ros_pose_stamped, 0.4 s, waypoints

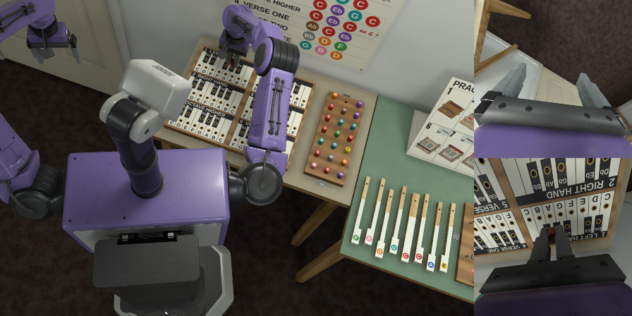R 617 -249 93, 0 -1 -100, 41 91 -1, 15. L 521 271 254, 0 0 -100, 0 100 0, 94. Base. Camera -269 -92 1290, 40 -11 -91, -8 -99 8
right_pose: {position: {x: 0.6166, y: -0.2490, z: 0.0933}, orientation: {x: -0.208, y: -0.978, z: 0.003, w: 0.002}}
right_gripper: {position: 0.0155}
left_pose: {position: {x: 0.5207, y: 0.2709, z: 0.2538}, orientation: {x: 0.000, y: 1.000, z: 0.001, w: 0.001}}
left_gripper: {position: 0.0940}
base: {forward: 0.0000, left: 0.0000, turn_left: 0.000}

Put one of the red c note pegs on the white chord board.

right_pose: {position: {x: 0.6499, y: -0.1471, z: 0.0815}, orientation: {x: -0.208, y: -0.978, z: 0.001, w: 0.000}}
right_gripper: {position: 0.0089}
left_pose: {position: {x: 0.5207, y: 0.2708, z: 0.2538}, orientation: {x: 0.000, y: 1.000, z: 0.000, w: 0.001}}
